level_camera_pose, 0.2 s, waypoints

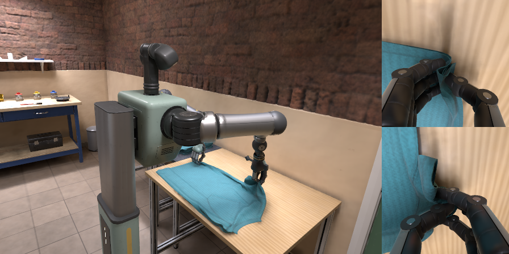R 405 672 1164, 11 99 8, 79 -14 60, 0, tips 0 4 139, 23 -8 140, 0 17 150, -23 -8 141. L 81 718 1488, -1 100 0, 79 1 61, 2, tips 0 7 142, 23 -9 145, 0 -12 146, -23 -9 145. Base. Camera 737, 1 30 95, 100 -4 0
R601668541511599508579486560000t500500500i500500500m500500500r500500500 L520680622499600500579501561002t500500500i500500500m500500500r500500500 B500500500

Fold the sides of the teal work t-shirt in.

R600664540514598514578480559000t500514490i500500499m500472489r500499500 L519678622504600503579495561000t500491496i500505498m500507497r500505498
